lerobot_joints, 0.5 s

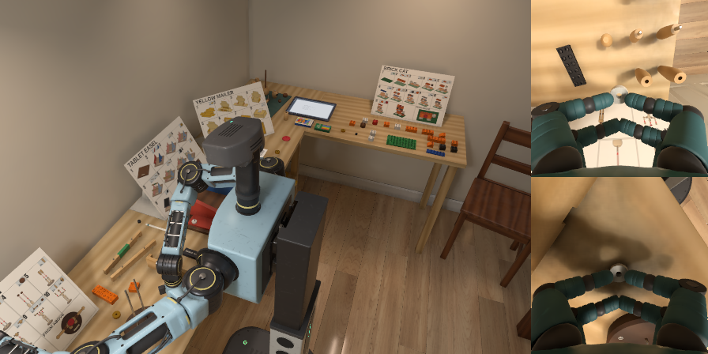R joints 81 -5 -119 95 77 -63 -29, 297 78 0, 0 0 -100, -69 72 0, 11, tips 19 -14 108, 19 13 108, -19 5 108, -19 -6 108. L joints 95 71 -112 74 96 -74 -94, 482 507 122, 0 0 -100, 11 99 0, 11, tips 19 13 108, 19 -14 108, -19 -5 108, -19 5 108. Torso joints 714. Base. Camera -246 686 1212, 27 -73 -64, -93 -35 1
{"right_j1.pos": 81.0, "right_j2.pos": -4.8, "right_j3.pos": -119.4, "right_j4.pos": 94.6, "right_j5.pos": 77.3, "right_j6.pos": -62.5, "right_j7.pos": -28.9, "right_grip.pos": 10, "right_thumb_x.pos": 18.6, "right_thumb_y.pos": -14.2, "right_thumb_z.pos": 107.8, "right_index_x.pos": 18.6, "right_index_y.pos": 13.2, "right_index_z.pos": 107.7, "right_middle_x.pos": -18.6, "right_middle_y.pos": 4.5, "right_middle_z.pos": 107.7, "right_ring_x.pos": -18.6, "right_ring_y.pos": -6.3, "right_ring_z.pos": 108.1, "left_j1.pos": 95.5, "left_j2.pos": 71.0, "left_j3.pos": -111.9, "left_j4.pos": 74.1, "left_j5.pos": 96.3, "left_j6.pos": -74.3, "left_j7.pos": -94.5, "left_grip.pos": 10, "left_thumb_x.pos": 18.6, "left_thumb_y.pos": 13.0, "left_thumb_z.pos": 108.1, "left_index_x.pos": 18.6, "left_index_y.pos": -14.2, "left_index_z.pos": 108.1, "left_middle_x.pos": -18.6, "left_middle_y.pos": -5.5, "left_middle_z.pos": 107.8, "left_ring_x.pos": -18.6, "left_ring_y.pos": 5.4, "left_ring_z.pos": 108.0, "t1.pos": 714.3, "forward.pos": 0.0, "left.pos": 0.0, "turn_left.pos": 0.0}

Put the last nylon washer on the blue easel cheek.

{"right_j1.pos": 83.1, "right_j2.pos": -3.9, "right_j3.pos": -118.1, "right_j4.pos": 96.9, "right_j5.pos": 78.7, "right_j6.pos": -63.6, "right_j7.pos": -28.5, "right_grip.pos": 0, "right_thumb_x.pos": 18.6, "right_thumb_y.pos": -9.2, "right_thumb_z.pos": 104.8, "right_index_x.pos": 18.6, "right_index_y.pos": 5.2, "right_index_z.pos": 102.6, "right_middle_x.pos": -18.6, "right_middle_y.pos": -3.2, "right_middle_z.pos": 101.9, "right_ring_x.pos": -18.6, "right_ring_y.pos": 1.6, "right_ring_z.pos": 102.2, "left_j1.pos": 95.4, "left_j2.pos": 70.9, "left_j3.pos": -111.9, "left_j4.pos": 74.1, "left_j5.pos": 96.3, "left_j6.pos": -74.2, "left_j7.pos": -94.5, "left_grip.pos": 0, "left_thumb_x.pos": 18.6, "left_thumb_y.pos": 7.7, "left_thumb_z.pos": 104.6, "left_index_x.pos": 18.6, "left_index_y.pos": -5.7, "left_index_z.pos": 102.5, "left_middle_x.pos": -18.6, "left_middle_y.pos": 1.8, "left_middle_z.pos": 102.3, "left_ring_x.pos": -18.6, "left_ring_y.pos": -1.9, "left_ring_z.pos": 102.4, "t1.pos": 714.7, "forward.pos": 0.0, "left.pos": -0.1, "turn_left.pos": 0.0}
